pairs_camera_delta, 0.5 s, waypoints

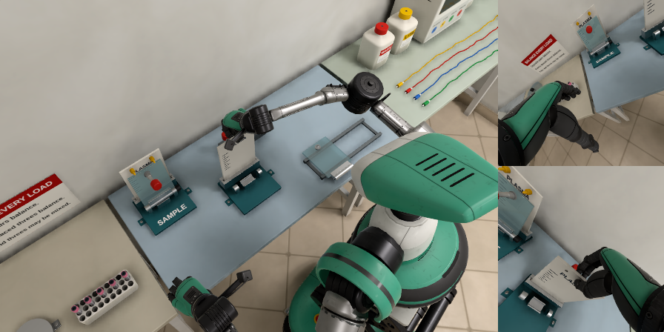R -42 -87 1179, 5 45 89, -71 -62 35, 1, tips 15 41 124, 23 58 124, 5 55 126, -10 43 56, -22 42 51. L -124 335 950, 3 53 85, 76 54 -36, 96, tips 15 12 123, 21 -106 124, 4 -106 125, -13 -107 122, -28 -104 102. Base. Camera 1201, -3 -53 -85

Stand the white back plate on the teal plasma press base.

R: position x=+2 y=+4 z=+9 rotation rx=-0.2 ry=-0.1 rz=+0.0 thumb thumb_x=-1 thumb_y=+18 thumb_z=-7 index index_x=-1 index_y=-7 index_z=-3 middle middle_x=+0 middle_y=-10 middle_z=-5 ring ring_x=+0 ring_y=+0 ring_z=+0 little little_x=+0 little_y=+0 little_z=+0 | L: position x=+1 y=+1 z=+0 rotation rx=-0.1 ry=-0.1 rz=+0.1 | base forward=+0 left=+1 turn_left=+0.0
